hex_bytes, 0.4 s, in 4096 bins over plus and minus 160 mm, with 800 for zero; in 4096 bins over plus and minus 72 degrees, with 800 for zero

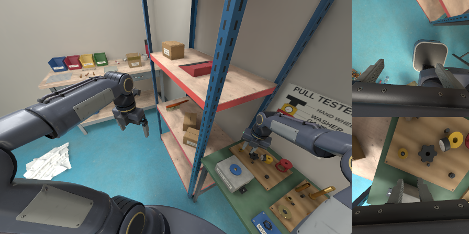R 385 558 372, 4 100 5, 81 0 -59, 29. L -181 399 358, 0 100 0, 95 0 -32, 110. Base. Camera 666, 0 66 75, 100 0 0

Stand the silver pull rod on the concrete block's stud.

C9289281D82786269FBCD800800800800800800000800800800
